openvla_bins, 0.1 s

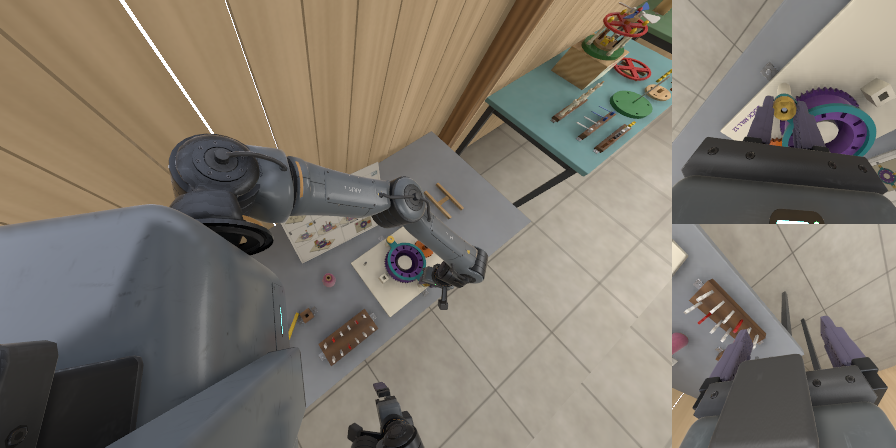R 126 491 594, 0 37 93, 17 91 -37, 94. L 344 220 848, 0 37 93, -94 -31 12, 29. Base. Head 80 68. Camera 955, 0 -37 -93

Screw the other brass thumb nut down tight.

128 128 128 128 128 128 255 128 128 128 128 128 129 113 128 128 128 128 128
